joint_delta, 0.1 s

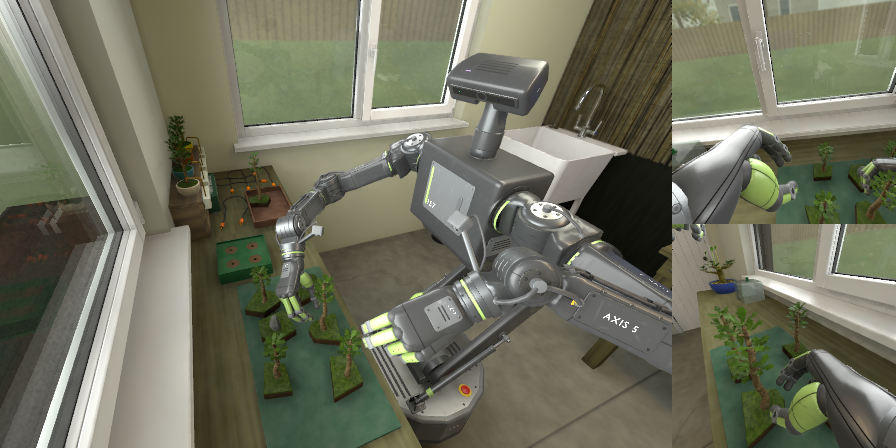R joints 58 25 -64 86 85 -53 18, 488 53 84, -38 46 -80, 77 64 0, 27, tips 15 26 124, 24 67 125, 7 68 125, -10 40 66, -21 39 60. L joints 78 89 -59 130 75 -56 72, 443 284 293, 27 -48 -84, -95 -27 -16, 27, tips 15 -26 124, 23 -67 125, 6 -68 125, -10 -40 66, -21 -39 60. Torso joints 309. Base. Camera 632 534 707, -32 -75 -58, -93 37 3

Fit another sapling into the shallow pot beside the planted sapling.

R487491488513472517522499t500500500i500499501m500500500r500500500l500500500 Lt500500500i500500500m500500500r500500500l501500499 B500500500
